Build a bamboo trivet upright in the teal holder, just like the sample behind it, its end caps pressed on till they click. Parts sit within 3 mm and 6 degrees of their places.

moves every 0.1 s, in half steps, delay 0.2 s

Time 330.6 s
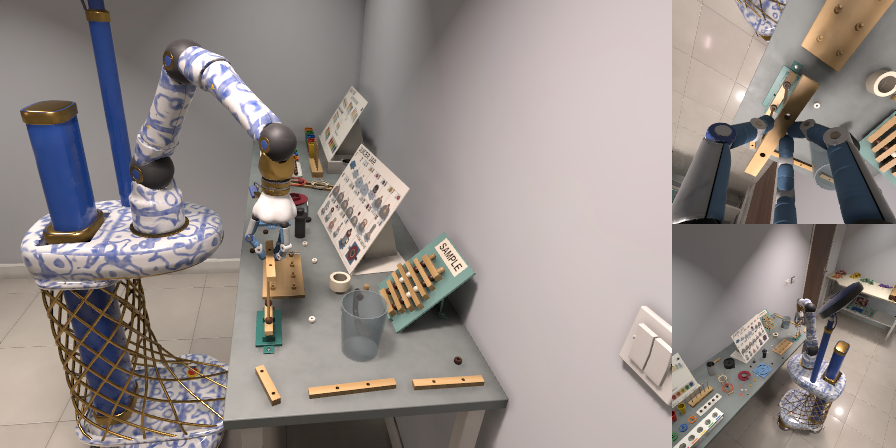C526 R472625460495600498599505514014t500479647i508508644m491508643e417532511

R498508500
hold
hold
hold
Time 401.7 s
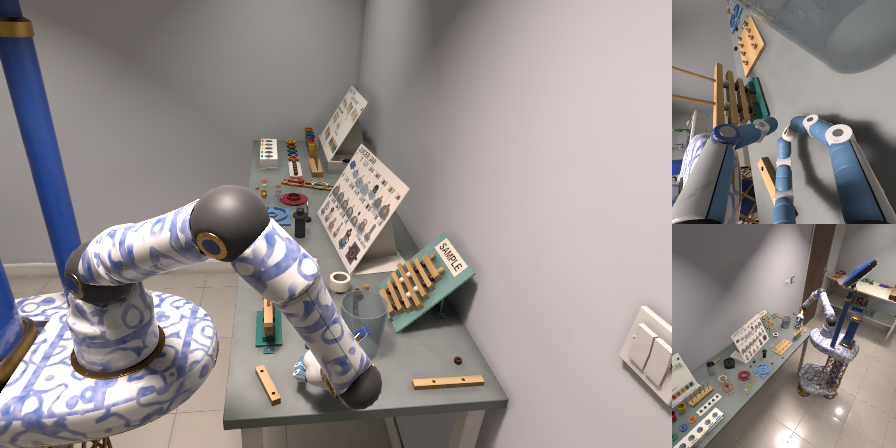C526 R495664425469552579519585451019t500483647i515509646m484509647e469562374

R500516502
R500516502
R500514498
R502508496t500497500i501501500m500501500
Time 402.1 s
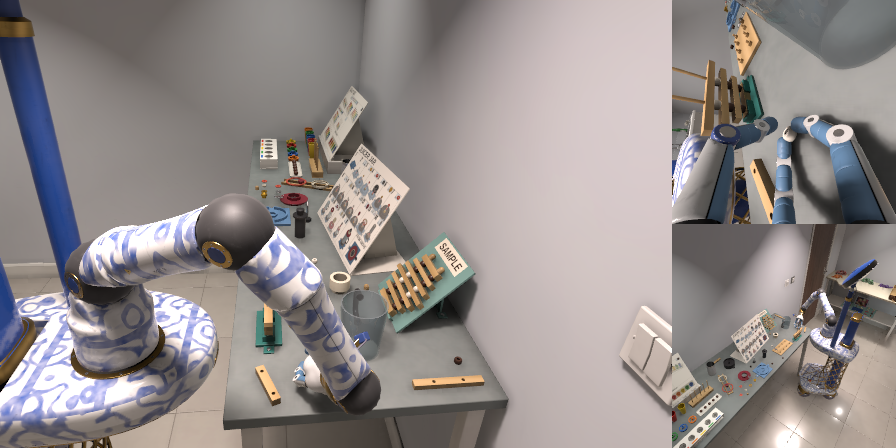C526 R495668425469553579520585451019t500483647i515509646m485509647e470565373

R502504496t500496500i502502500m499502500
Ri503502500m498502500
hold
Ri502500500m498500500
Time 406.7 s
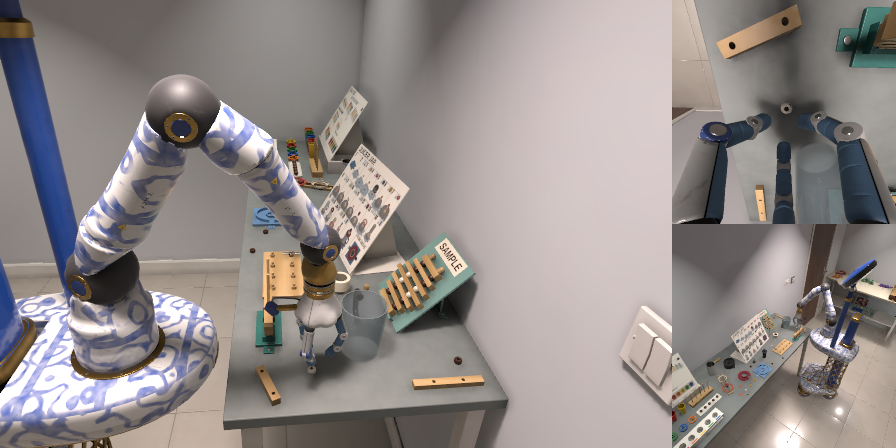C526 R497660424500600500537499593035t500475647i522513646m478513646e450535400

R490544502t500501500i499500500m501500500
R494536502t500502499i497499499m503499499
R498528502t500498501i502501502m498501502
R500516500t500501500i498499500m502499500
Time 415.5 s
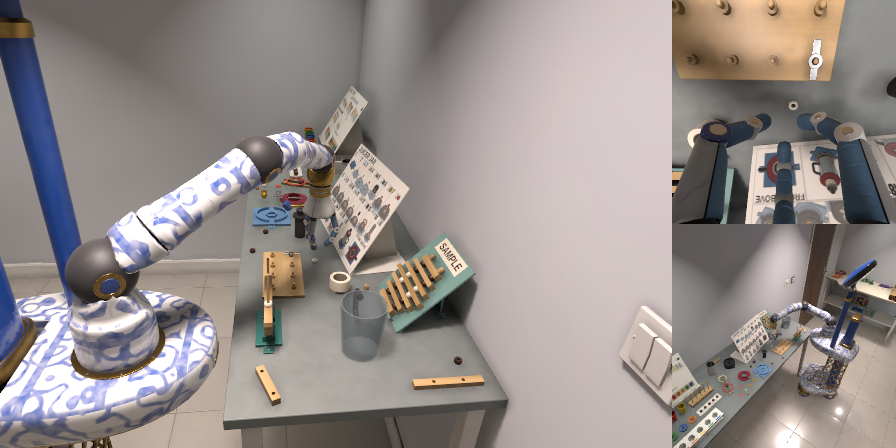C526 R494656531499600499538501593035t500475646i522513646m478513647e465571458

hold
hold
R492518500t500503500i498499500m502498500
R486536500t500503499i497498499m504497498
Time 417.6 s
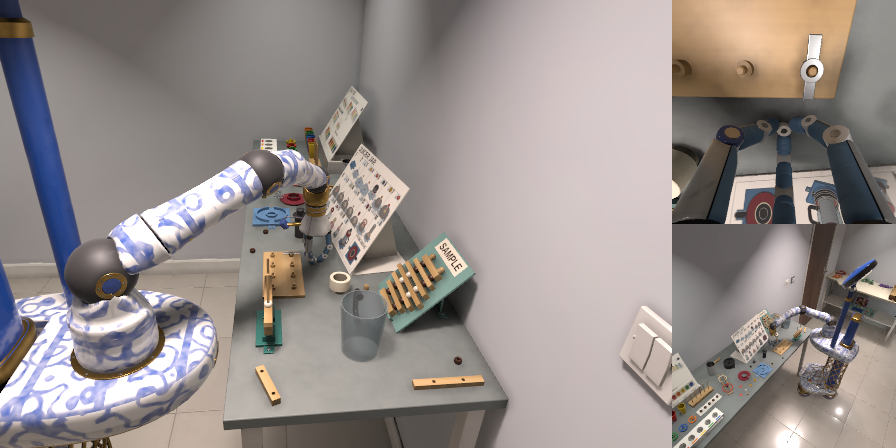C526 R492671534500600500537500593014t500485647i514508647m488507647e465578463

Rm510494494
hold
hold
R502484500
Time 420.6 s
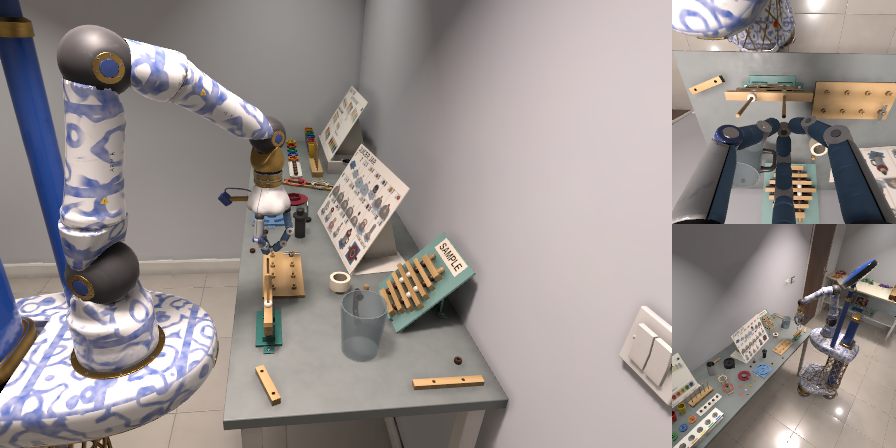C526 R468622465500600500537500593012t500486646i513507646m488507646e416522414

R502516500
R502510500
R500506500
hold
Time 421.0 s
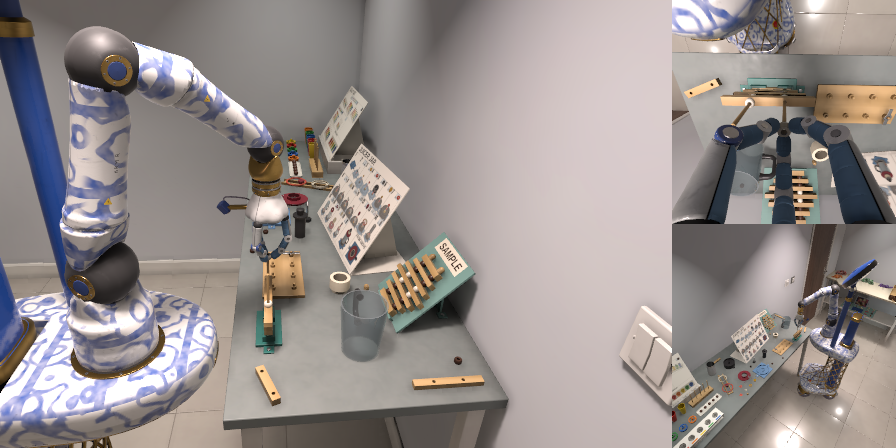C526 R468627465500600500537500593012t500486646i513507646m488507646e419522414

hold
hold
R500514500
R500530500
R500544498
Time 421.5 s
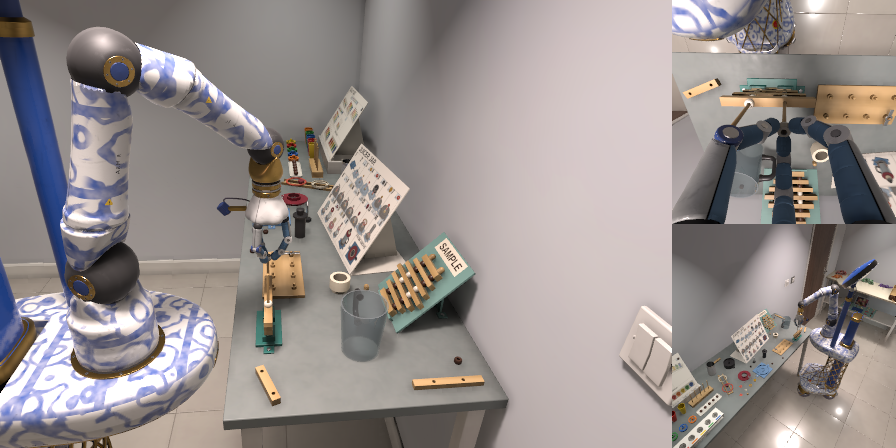C526 R467628465500600500537500593012t500486646i513507646m488507646e420522413

R502550500
R500554500
R502552500
R500546500
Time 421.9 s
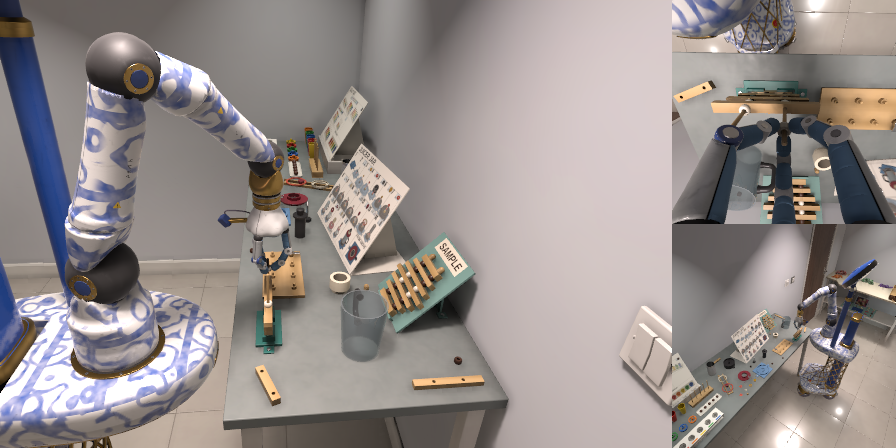C526 R467636465500600500537500593012t500486646i513507646m488507646e427524413

R500536500t500507497i493496496m507495496
R500522500t500502499i498498499m503498499
Rt500499500i501500500m499500500
Rt500499500i501501500m499501500
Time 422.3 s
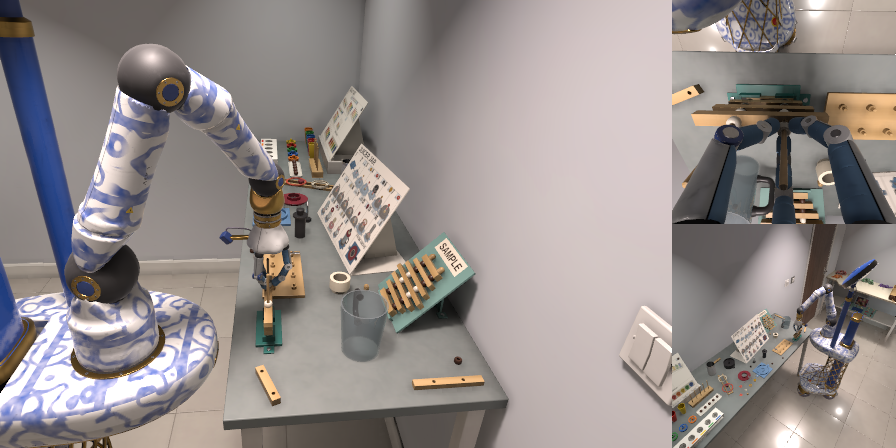C526 R467646465499600500538500593012t500486646i513507646m488507646e436527414

Rt500498500i501501500m498501500
Rt500498500i502501500
Rt500495500i504503500m495503500
Rt500495500i504502500
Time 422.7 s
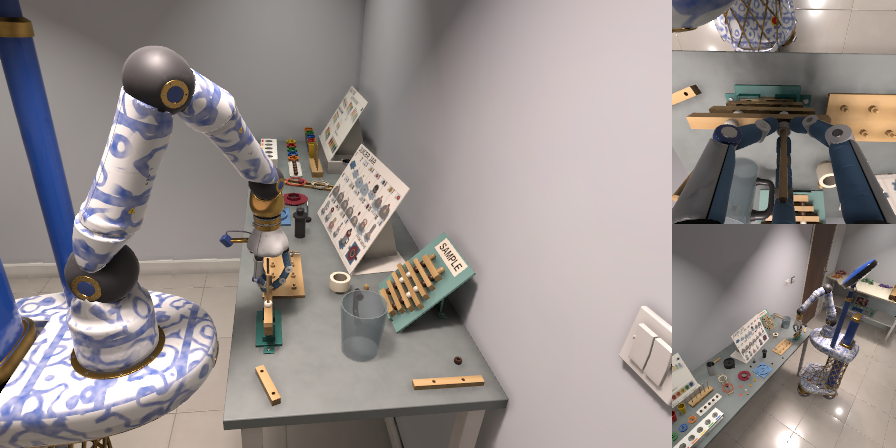C526 R467647465500600500537500593016t500484647i514508646m486508646e437527414

Ri503502500
hold
hold
hold
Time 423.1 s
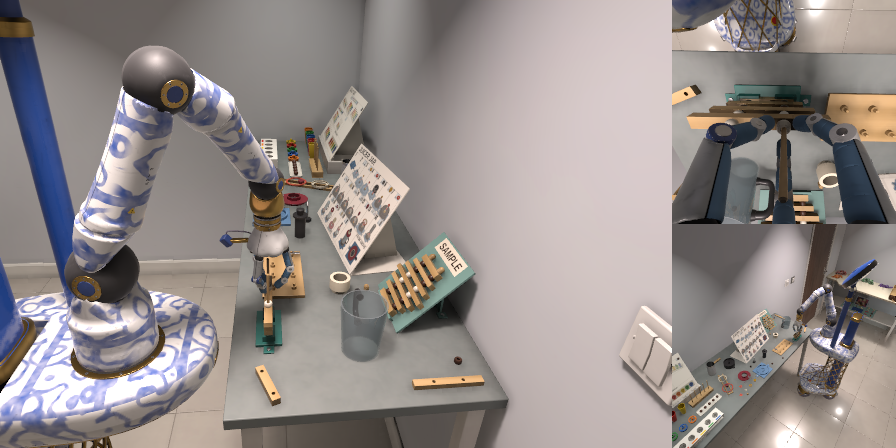C526 R467647465500600500537500593026t500479647i518510646m482510646e437527414

R500480500
R498458500
R498428498
R500408498
R502400498
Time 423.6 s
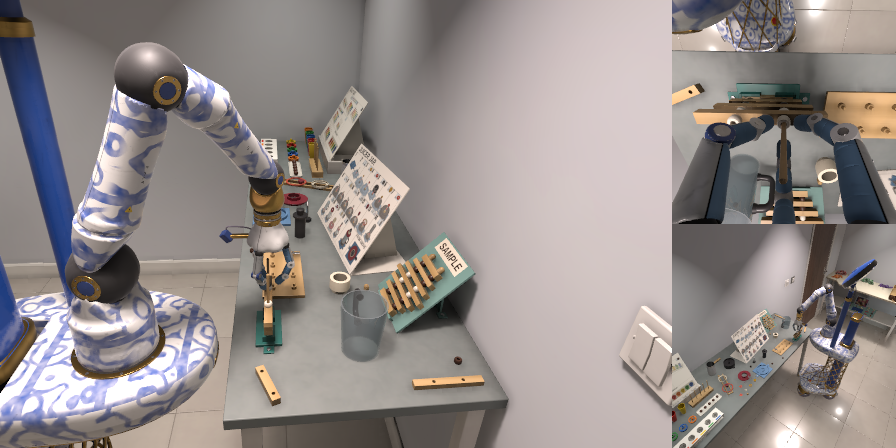C526 R467643465500600500538500593027t500478647i519511646m481511646e433526413

R508404496t500497500i503502500m497502500
R534420486500496502500t500492500i508504500m492505500
R564438474498490502500t500491500i508504500
R594464460498486500500
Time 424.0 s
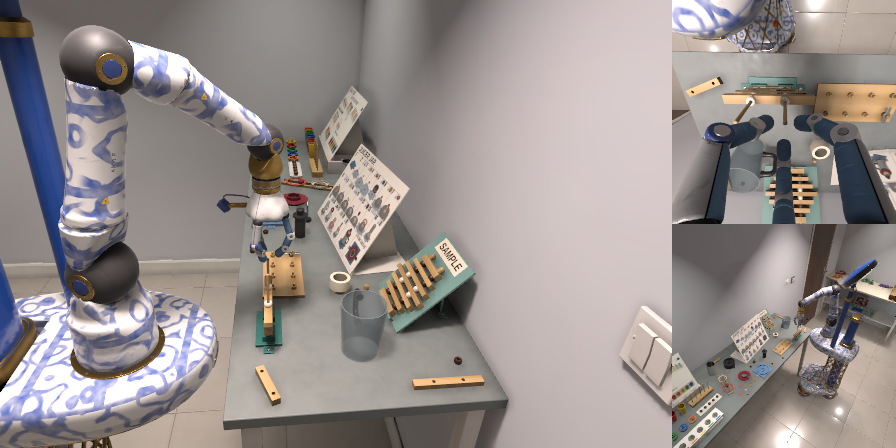C526 R469621464500600501537499593030t500477647i520512646m480511646e414522414

R612488452500482500500e588516464
R620510448500480500500i501501500
R622524448500480500500
R618534452500482498500
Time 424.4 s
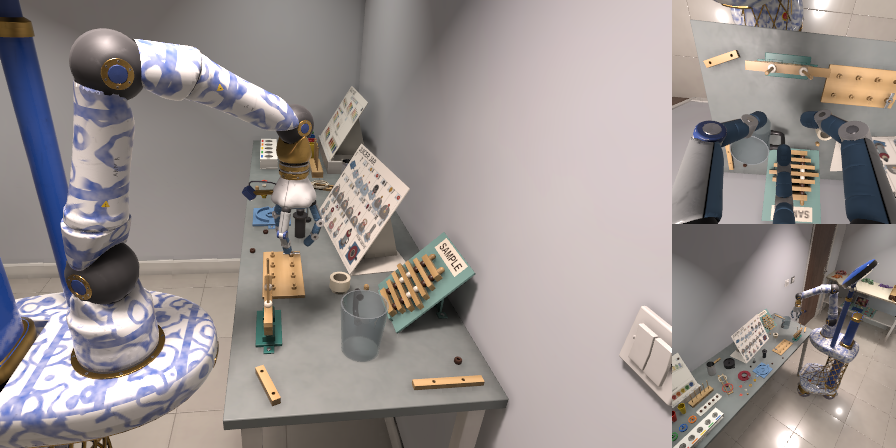C526 R485614457500600500528500596045t500469647i527515646m474515647e425523410

R616540454500484498500
R616546452498484498500
R616550452498486498500
R614552454500486498500
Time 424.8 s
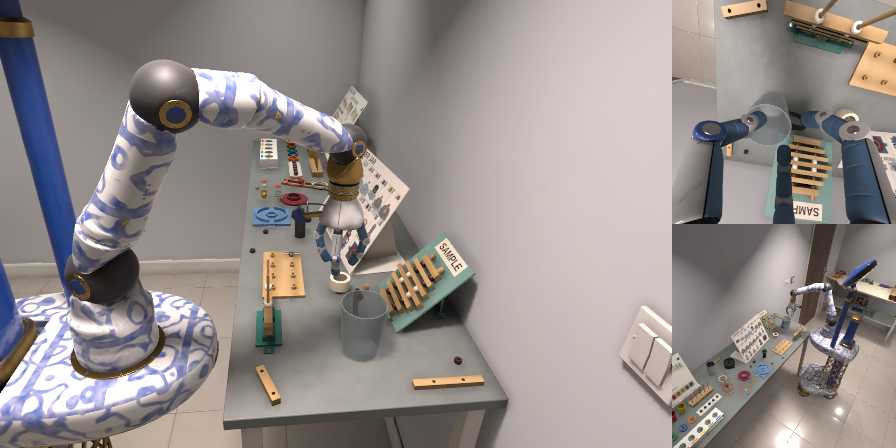C526 R510620446499600501515499599046t500469647i527515646m473515647e446532402

R610554456500486498500
R612560456500486496500
R610564456500486496500
R606568458500486498500
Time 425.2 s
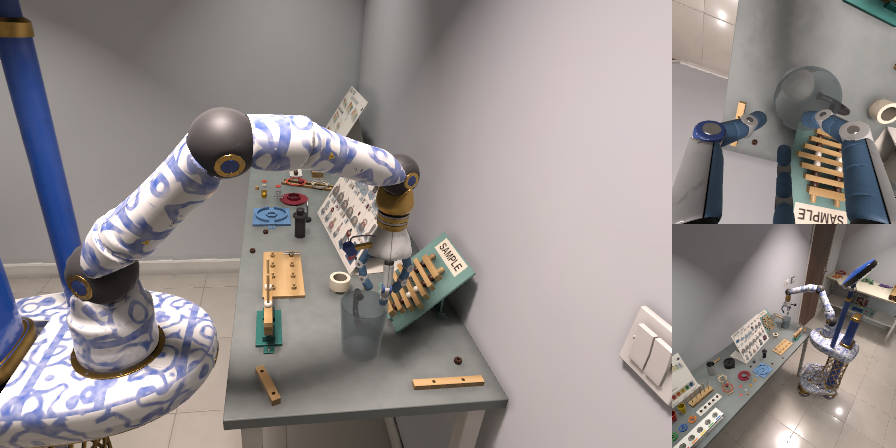C526 R533631436498600501505499600046t500469647i527515646m473515647e465546398

R604574458498486498500
R596580464498486496500
R582580470500488496500
R558566478
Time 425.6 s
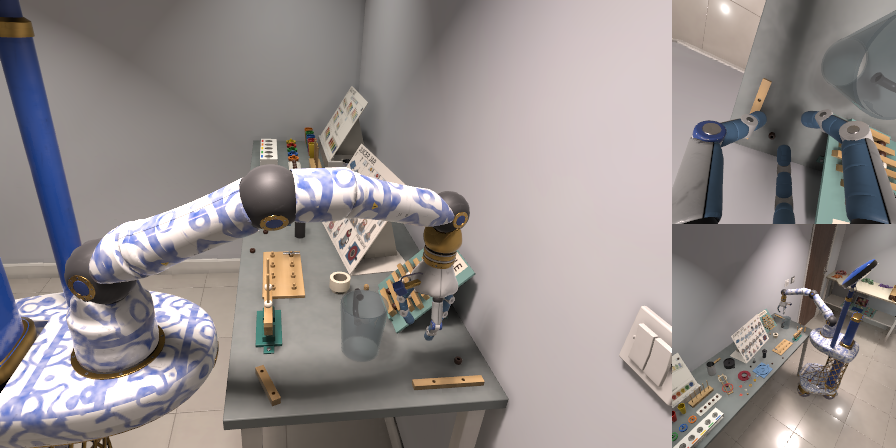C526 R555645427498600501495499600046t500469647i527515646m473515647e480567400

R538548486498498498500
R520526494
hold
hold
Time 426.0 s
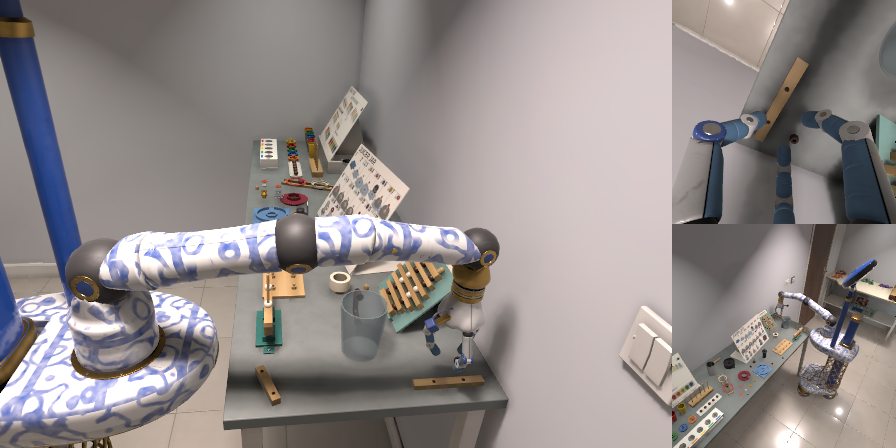C526 R568658422499600501489499599046t500469647i527515646m473515647e488588406

hold
R494514496500498500500t500501500i499500500m501499500
R488528492t500505499i495497499m506497499
R484538490500496500500t500502500i499499500m502499500
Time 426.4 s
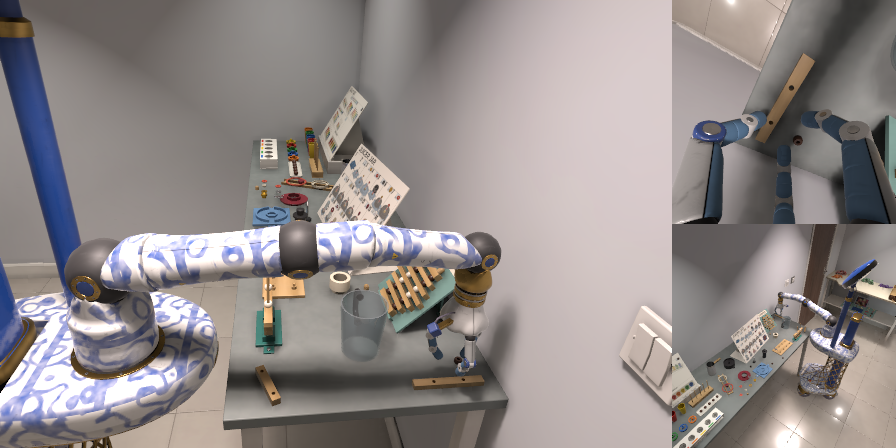C526 R569659422500600500489500599046t500469647i527515646m473515647e489590407

R484542490t500502499i498499499m503499499
R490540494t500505499i494497498m506496498
R496532496t500501500i499499500m501499500
R498526500t500504499i496497499m504497499
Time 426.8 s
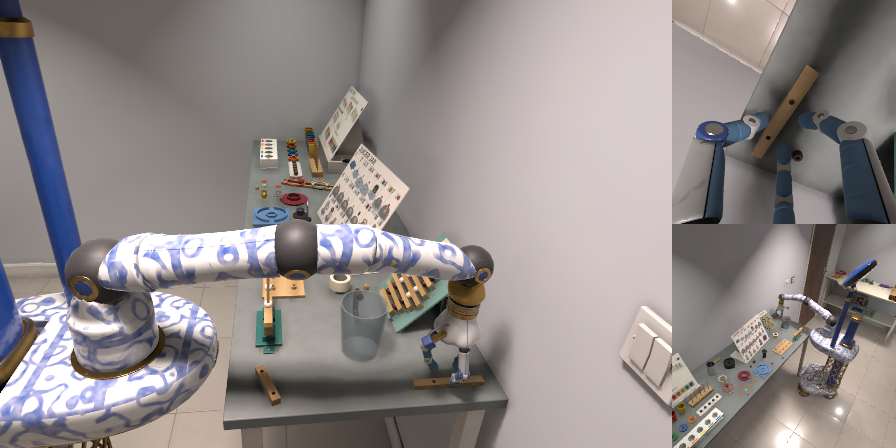C526 R566667420500600500487500599040t500472646i525514646m476514646e488587402

R500520500t500498501i503502502m496502502
R500512500t500498501
R500512500500498500500t500497502m495503502
Rt500496502i504502502m494503502
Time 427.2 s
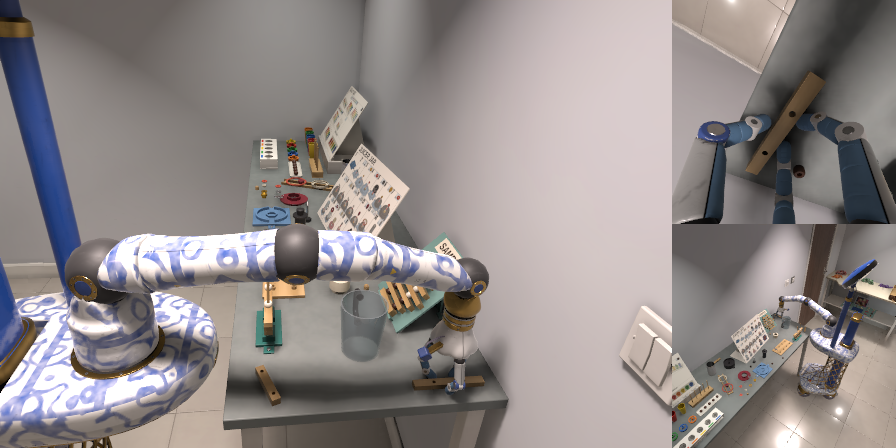C526 R565672420500600500487500599033t500475645i521512645m480512645e488589402

Rt500495502i505503502
R500512502m493503502
R500508502t500494502i506503503m493504503
R500504500t500499501i502501502m498501502
R500504500t500503501i498499501m502499501
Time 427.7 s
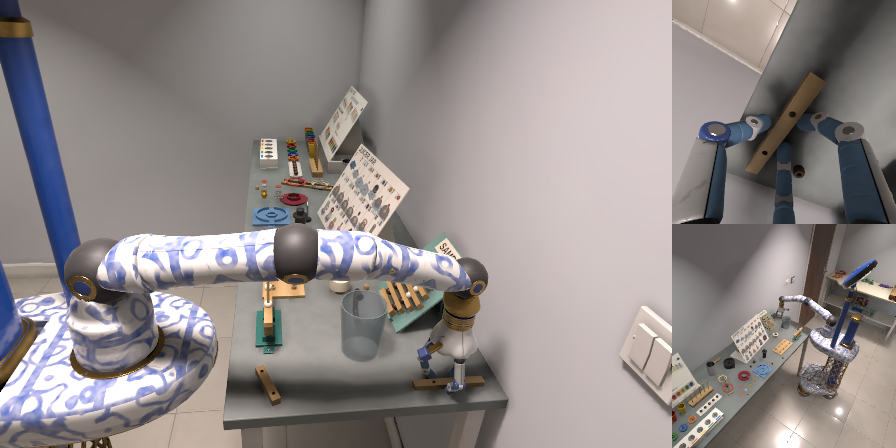C526 R565672420500600500486500599035t500474646i522513646m477513646e488589401

Rt500505500m504498500
Rt500506500i496497500
Rt500506500i496497500m504498500
Rt500505500i496498500m504498500
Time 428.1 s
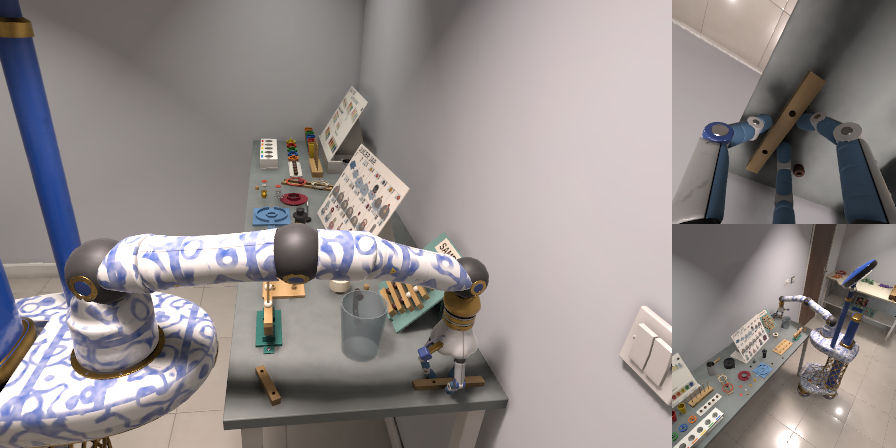C526 R565672420500600500486500599032t500476647i521512646m479512646e488588401

Rt500506500i496498500m504498500
Rt500500499i501500500m504497500
Rm504497500
Rm504496500
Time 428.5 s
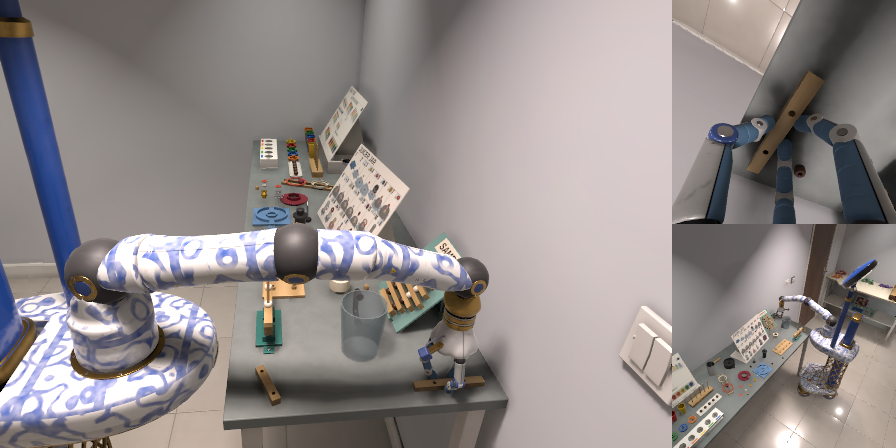C526 R565671419500600500486500599025t500480648i518511647m483511647e488588401

Rt500506499i496498499m502499499
Rt500510497i492495497m505497497
Rt500513495i488493494m508495495
Rt500511496i491492495m509494495
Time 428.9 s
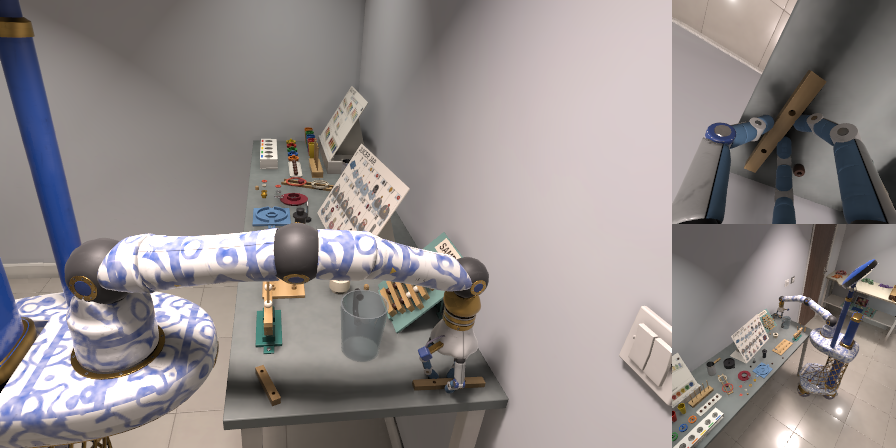C526 R565672420500600500486500599024t500479647i518511646m485509647e488588401

Rt500510496i495493497m507493496
Ri499493499m503493498
Ri496494498m504494497
hold
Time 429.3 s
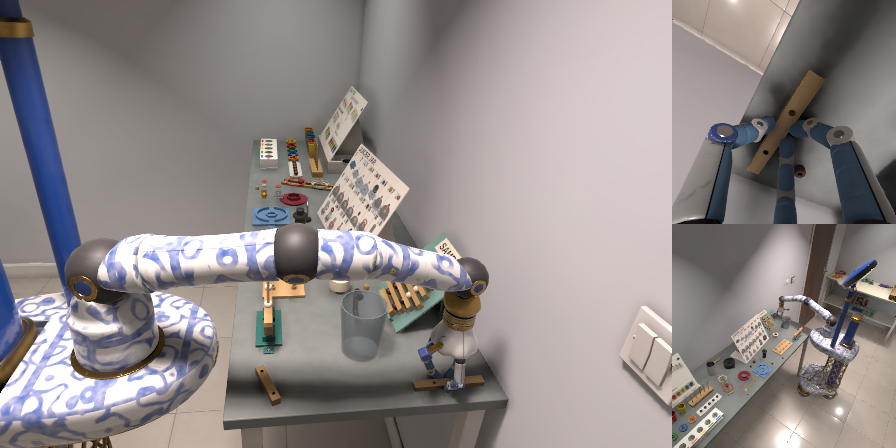C526 R565672419500600500486500599016t500480647i511510644m490510644e488588401

hold
R498484502e498496492
R494458504
R480424502
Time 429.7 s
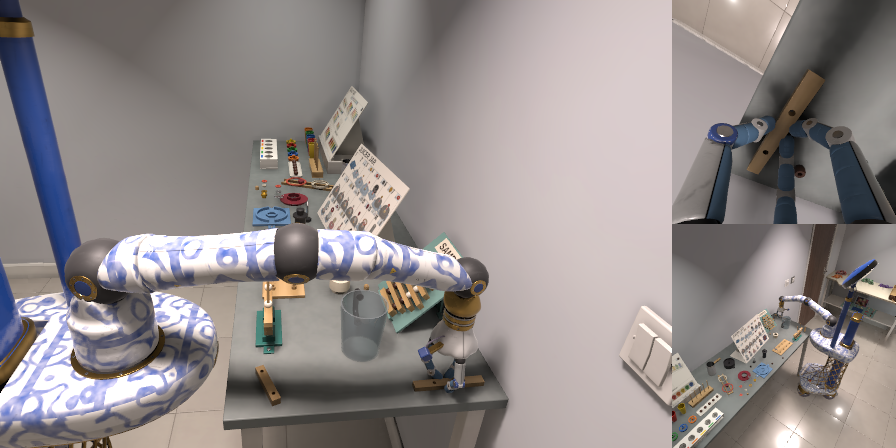C526 R565671420500600500486500599016t500480647i510509644m490510644e488588401

R460400504500504500500
R436394508500516500500
R416398512500530500500
R402408518500542502500m503494498
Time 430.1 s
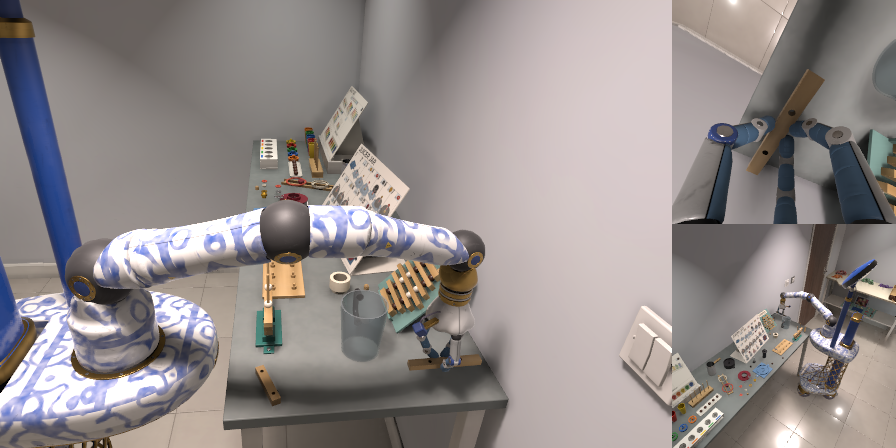C526 R558652421501600500491500600015t500480647i510509644m490510644e481570396

R392414526502554502500
R386426536502562502500
R382438542500568502500e410410516
R380452552500572502500
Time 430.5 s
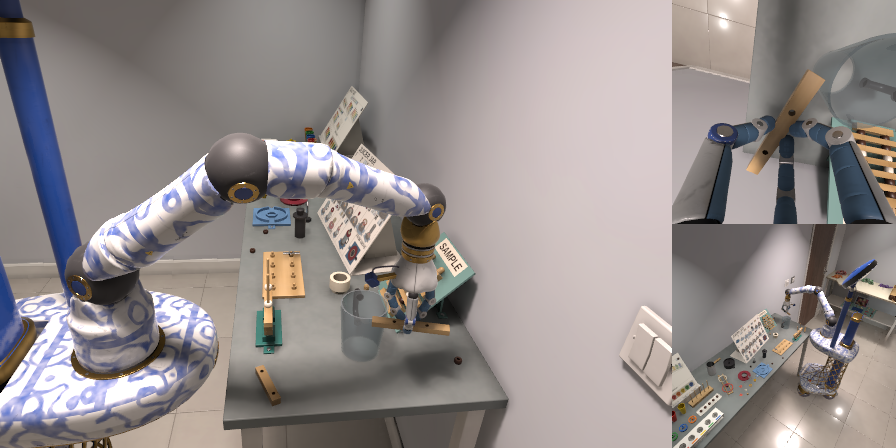C526 R539636425501600500522500598015t500480647i510509644m490510644e469551395

R378464558502574502500
R378474564502572502500
R378480566502570502500i497494497m502493498
R378482568502570502500
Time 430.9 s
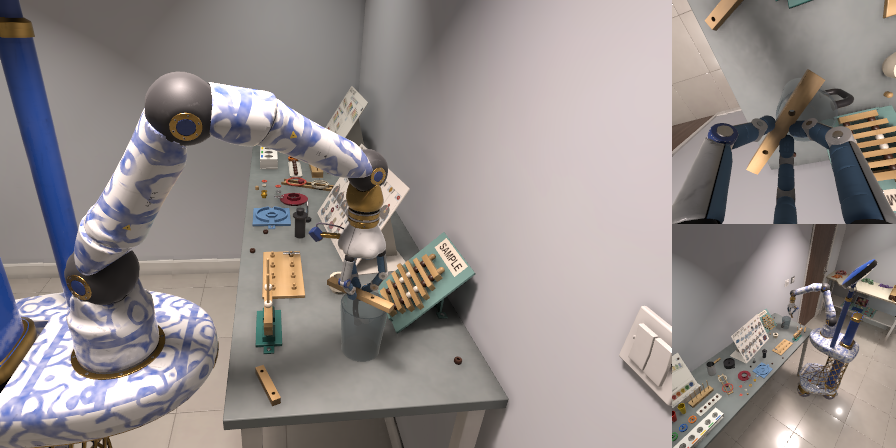C526 R511626438501600500571499570015t500480647i510509644m490510644e444531403

R378482568502570502500
R382482568502564502500i497495498m504494497
R390484562502552502500
R414486548502532502500
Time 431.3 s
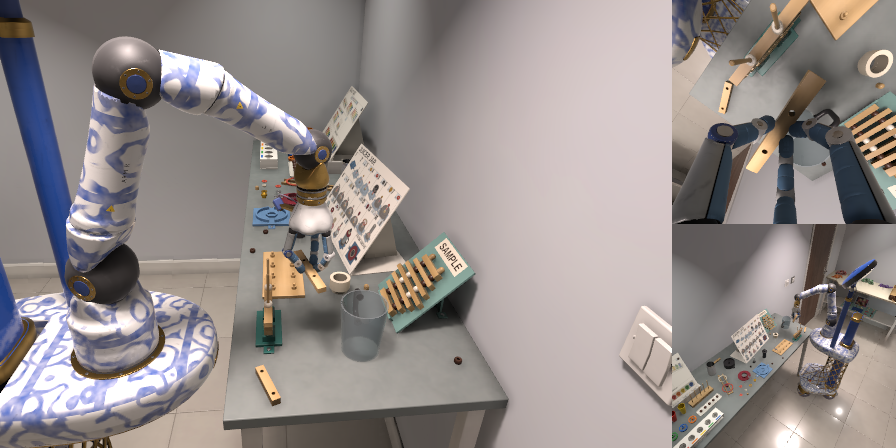C526 R489623451501600500594499533015t500480647i510509644m490509644e429525410

R440490532500516502500
R470494518
hold
hold
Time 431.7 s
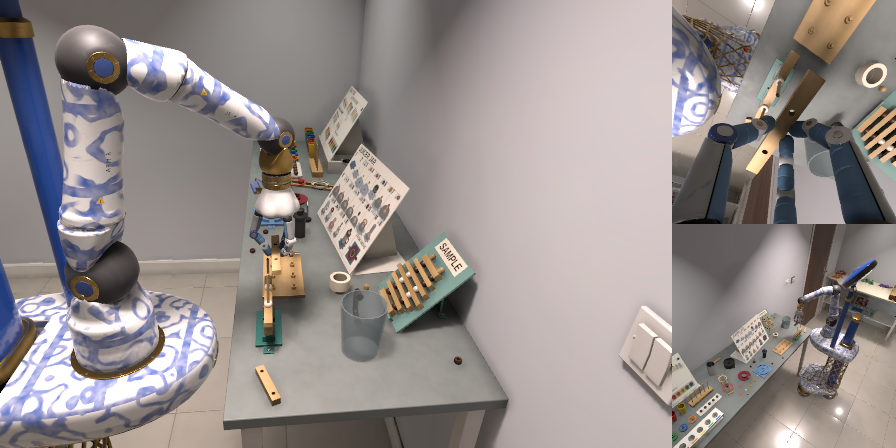C526 R473621460501600499599499513015t500480647i510509644m490509644e416522414

R500498500502500502500
hold
R500500500
hold
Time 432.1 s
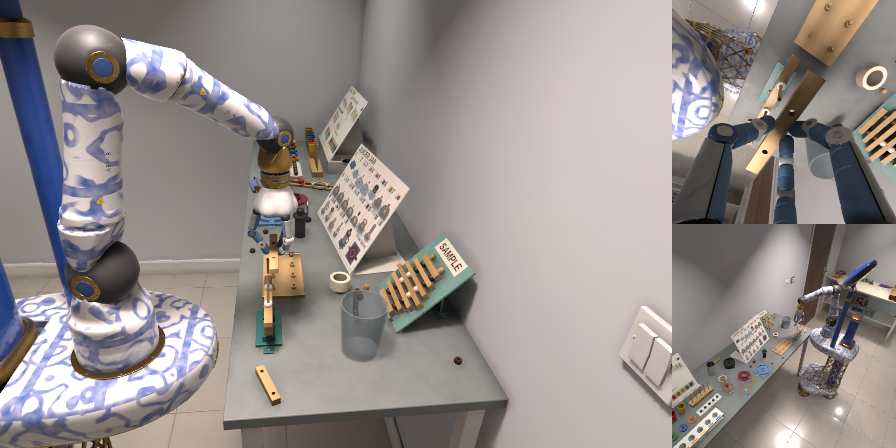C526 R473620460500600500599500513015t500480647i510509644m490509644e415522414

hold
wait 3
R494508496498498504500
R490516494498498510500
R488524492498500512500
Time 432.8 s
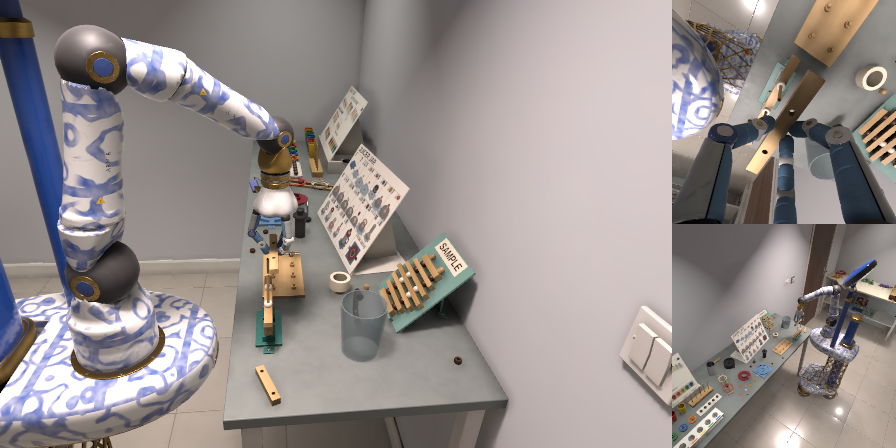C526 R472621460499600500599501514015t500480647i510509644m490509644e416522414

R488528492498500512500
R492524494
R498516498
R500508500
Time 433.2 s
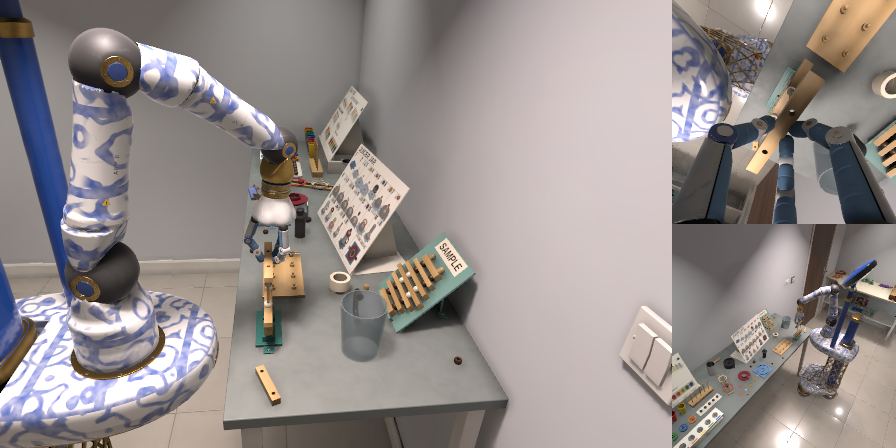C526 R470626459491600499599509514015t500480647i510509644m490509644e421523414

hold
hold
hold
R500518498
R500538498
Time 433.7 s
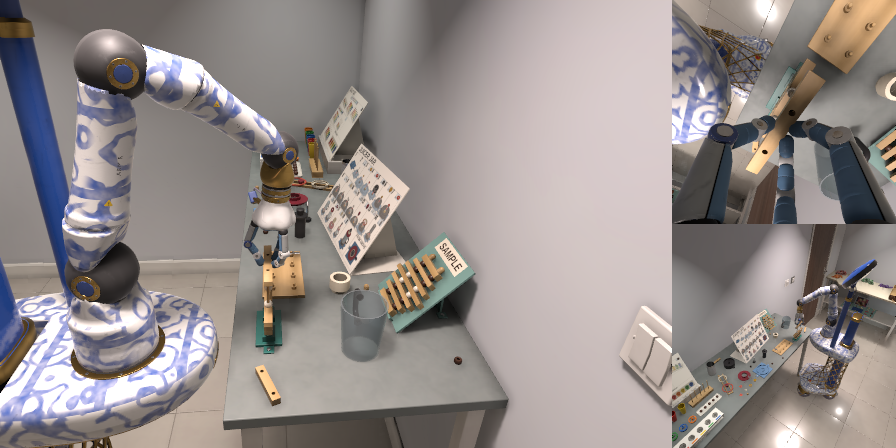C526 R470627459491600499599509514015t500480647i510509644m490509644e422523414

R500554500
R500560500
R500556500
R500546500t500508497i498495498m503496498
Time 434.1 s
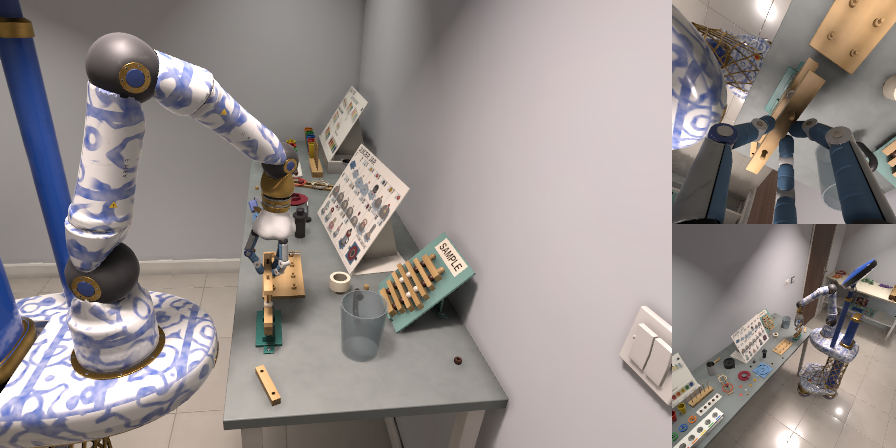C526 R470634458491600498599509514015t500480647i510509644m490509644e427524414

R500526500t500503499i499498499m501499499
Rt500499500i501500500m499500500
Rt500499500i501501500m498500500
Rt500498499i502501500m498501500
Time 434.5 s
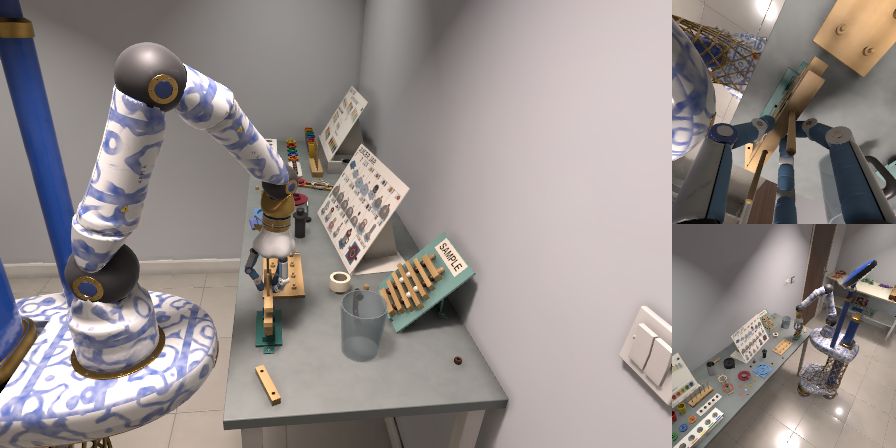C526 R470644459491600498599509514016t500480647i510509644m491510644e434526414

Rt500498499i503501500m497501500
Rt500495500i507503501m493503501
Rt500493500i510504502m489504502
Rt500495500i510503502m489503502
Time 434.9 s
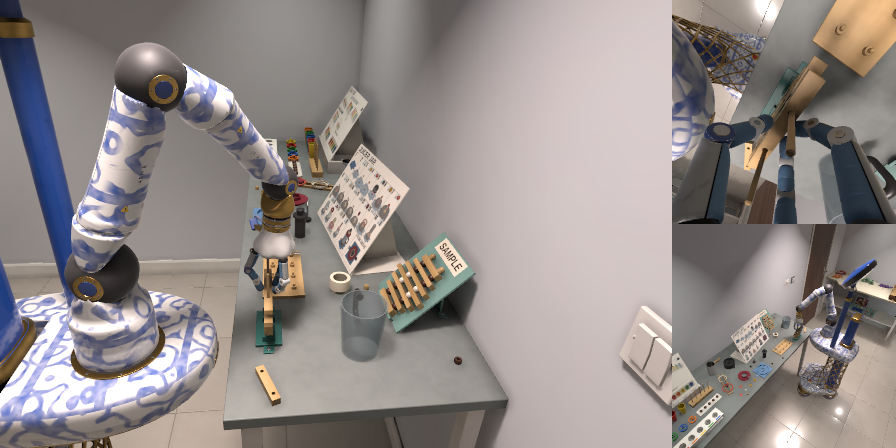C526 R470644459491600499599509514021t500477646i512511644m488511644e434526414

Ri508502502
Ri505501501m495501501
hold
Ri502500500
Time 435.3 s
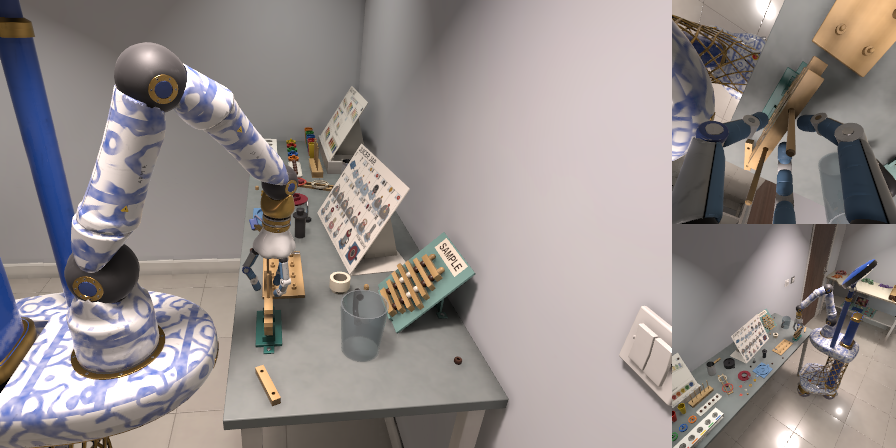C526 R470644459491600499599509514039t500471647i523514646m477514646e434526414

hold
hold
R500478500
R500454500
R498422500
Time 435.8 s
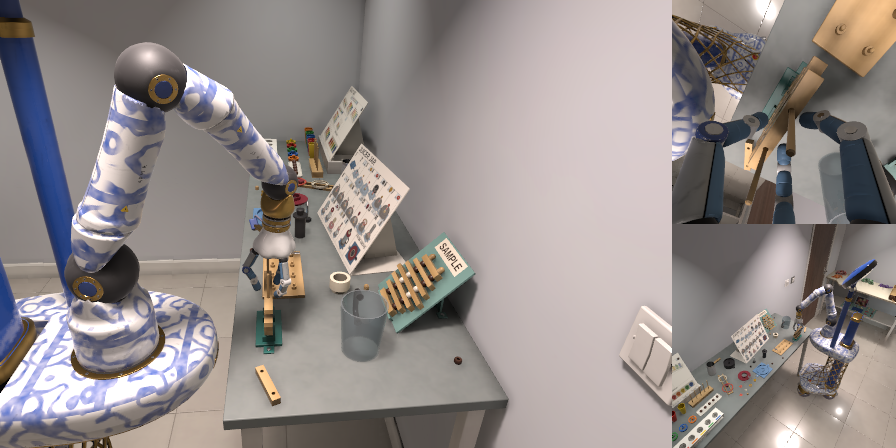C526 R470644459491600499599509514041t500471647i525514646m475514647e434526414

R498404502
R496402510
R492416524500498502500t500503500i498499500m502499500
R488438548500484500500t500502499m503498499
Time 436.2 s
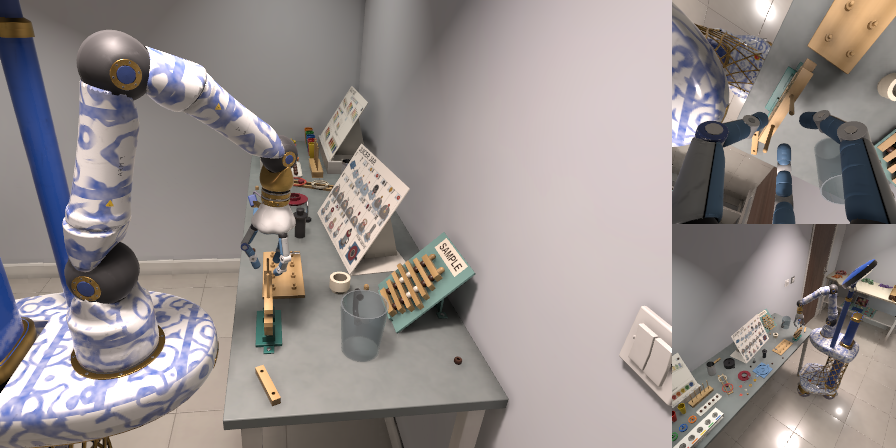C526 R470627459492600499599508514041t500471647i525514646m475514647e423523414

R482462572502466498500t500506498i493496498m507496497
R472492600504450498500t500500501i500501500m500499500
R468518618504442498500t500502500i497498499m503498499e584520524
R466538624504444498500t500499501i501501501m498501502
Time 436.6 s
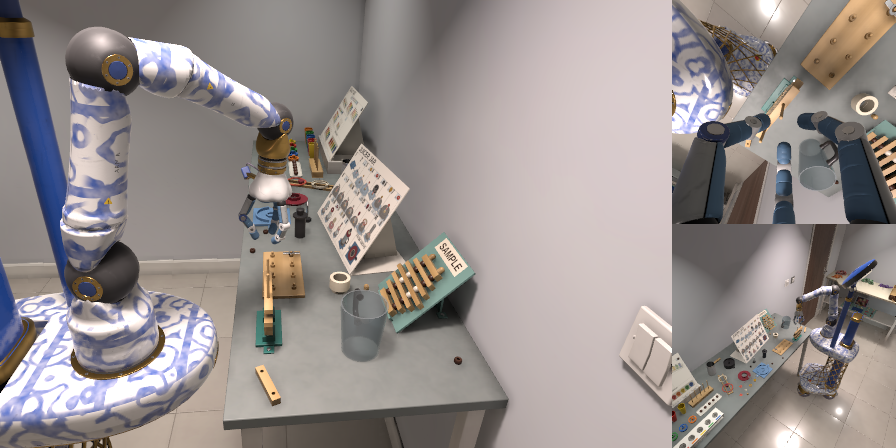C526 R467616471493600498595507530033t500475645i521512646m479512645e418522415

R466550624506448498500t500502499i497498500m502499500
R466560622506452498500t500500501i501500501m499501501
R468566618506456496500
R468570616504456496500t500499501
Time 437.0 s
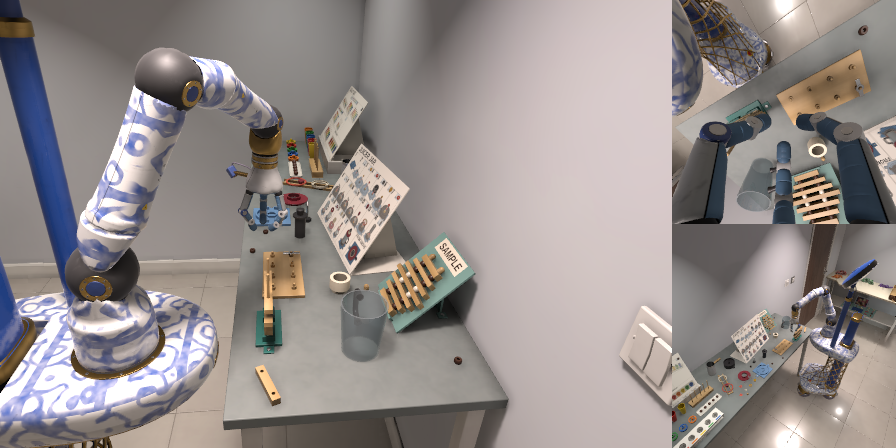C526 R459626500495600498573505568032t500475646i520512646m479512646e442532428

R468572614504456496500
R470574612504456496500
R470576610504456496500
R472578604504456496500
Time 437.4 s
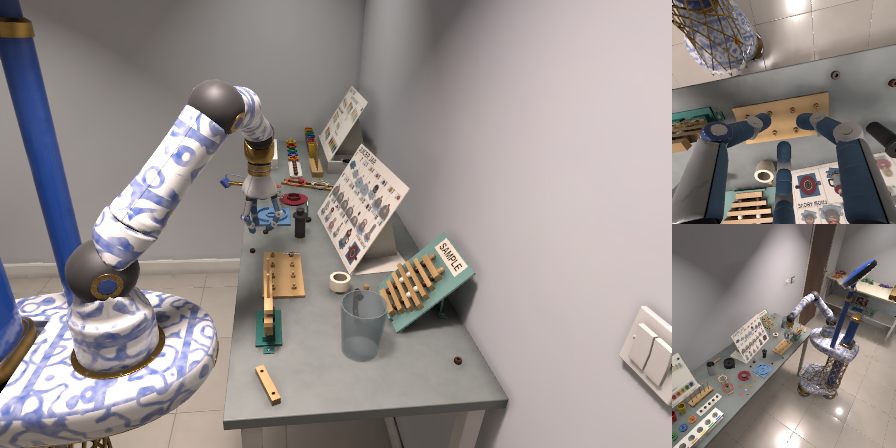C526 R453641523498600499548502587034t500474647i522512646m479512646e451546449

R474578596504460498500e500590586
R480566570502472498500e496574564
R488546544502486498500
R496524520
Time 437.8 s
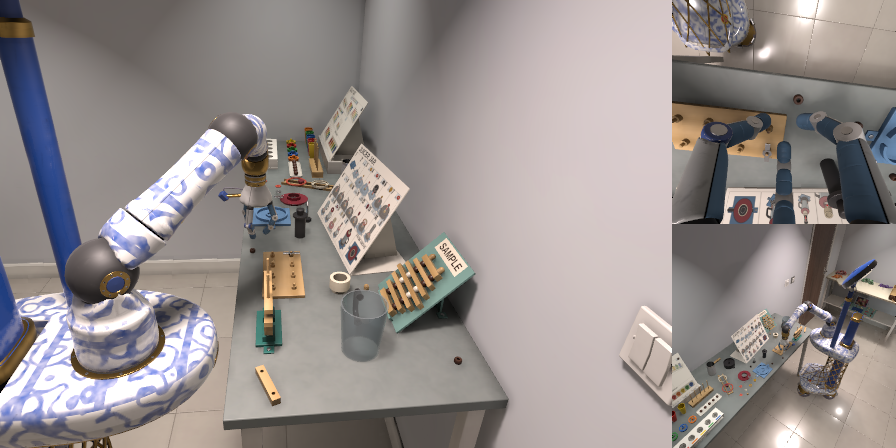C526 R447656543499600499523502597034t500474647i522512646m479512646e451564467

hold
hold
hold
R492518500t500503499i498500500m501499500
